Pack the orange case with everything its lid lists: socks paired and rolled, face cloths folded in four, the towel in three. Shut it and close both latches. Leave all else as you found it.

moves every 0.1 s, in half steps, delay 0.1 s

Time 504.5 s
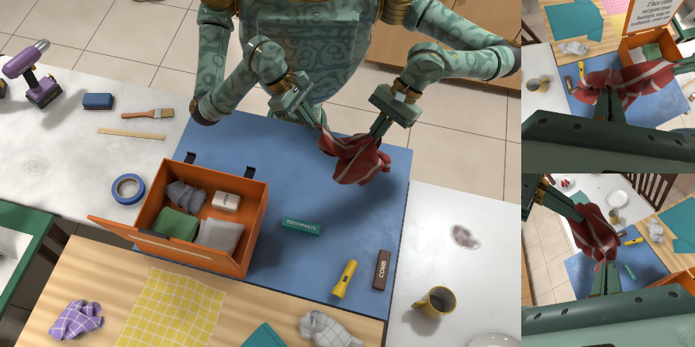C561 R530732410555575463445499416002e460753440 L563737401454579460434500575003e648720451

R505468506511490515500 L507512502496526507500
R510468502509490513500 L503514500494526508500
R514468501507490513500 L501516499494528511500
R516468499507492513500e509426486 L500518500494530511500
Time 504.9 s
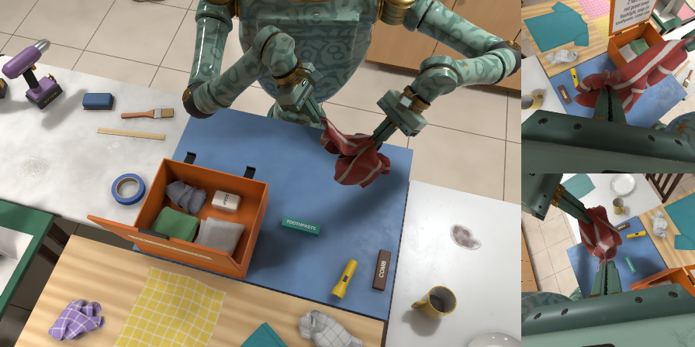C561 R532725411549583473452500412002e459736434 L564740400442575468451499587003e652725455

R516468499508492514500 L501518501494530511500
R514468498508492514500 L500518503495530510500
R513470499507494513500 L499516501495528510500
R508480500504496507500 L499510501497518506500
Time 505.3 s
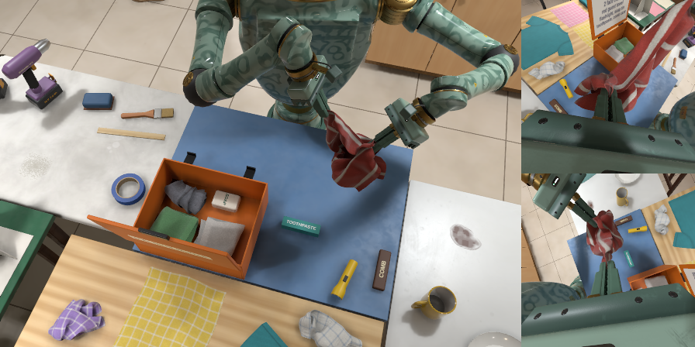C561 R536718410540590481457500410002e461720432 L564744400430568480472500596003e653731458

hold
hold
hold
hold
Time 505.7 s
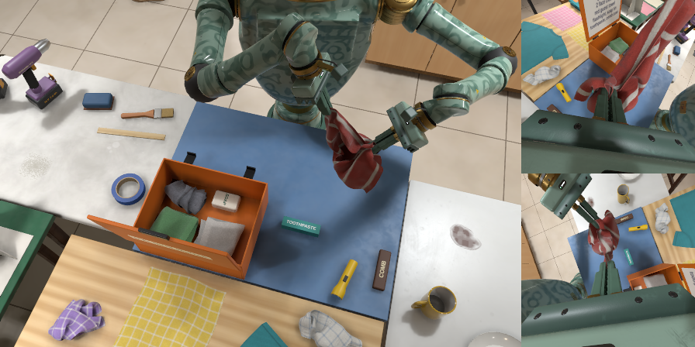C561 R536717410538591483458500409002e463716432 L564745400428567483477500597003e653733458

hold
hold
R501500501
hold
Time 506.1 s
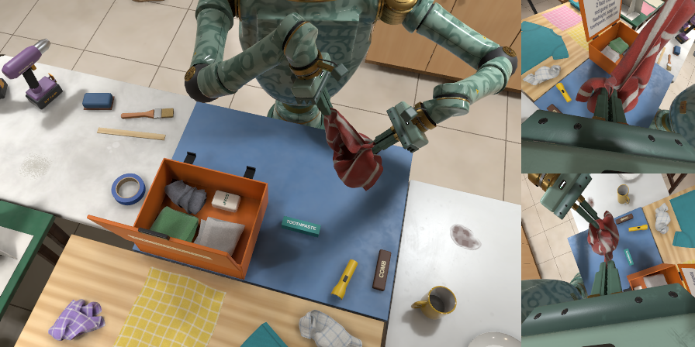C561 R536717410538591482458500409002e463716432 L564745400428567483477500597003e653733458

hold
hold
L500498500499500501540
L500498500499500501540
